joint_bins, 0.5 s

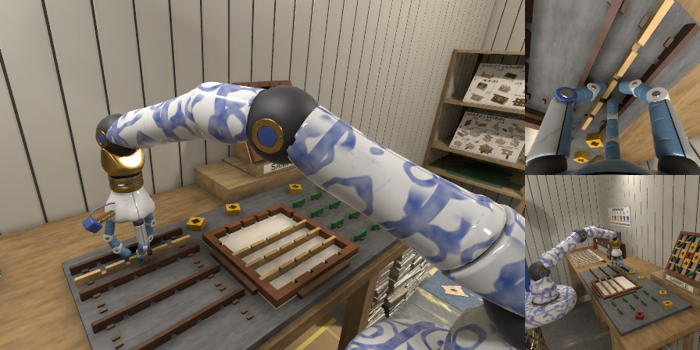R joints -34 59 -5 49 4 72 20, 591 331 45, 0 0 -100, 98 17 0, 23, tips 0 -20 147, 17 10 146, -17 10 147. Torso joints 519. Base. Camera 15 383 452, 78 -48 -39, -51 -86 4

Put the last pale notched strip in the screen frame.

128 130 128 129 128 125 128 0 128 134 128 123 125 128 134 125 128 128 128 128 128
